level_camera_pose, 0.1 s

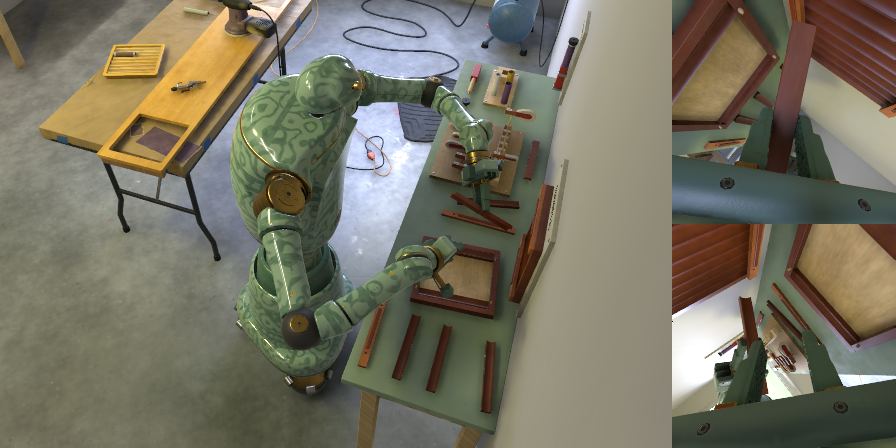R 303 1182 905, 60 55 59, -54 81 -20, 36. L 402 1187 1062, 3 48 -88, 34 -83 -44, 23. Camera 1361, 0 76 65, 100 0 0
R576796476560555559446581480036 L600797515503548412534417456023

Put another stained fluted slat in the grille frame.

R577793477564545562446584495036 L600794514504536407544416469013
